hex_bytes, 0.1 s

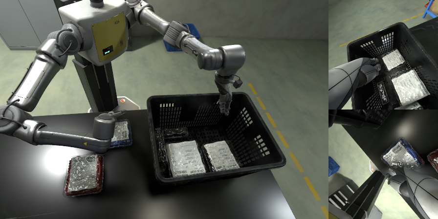R -209 683 514, -37 5 93, 11 99 -1, 40, tips 30 104 101, 29 155 104, 5 165 110, -19 156 105. L 252 537 406, -47 83 -32, -81 -54 -23, 38, tips 30 -104 101, 28 -152 109, 5 -165 110, -19 -157 105. Camera 923, 9 80 59, 99 -12 0

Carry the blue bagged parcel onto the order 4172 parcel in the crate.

7FA7FF8028008008009DF8008008008008008008008008008008008007E682991D81A8017BEA26800800800800800800800800800800800800
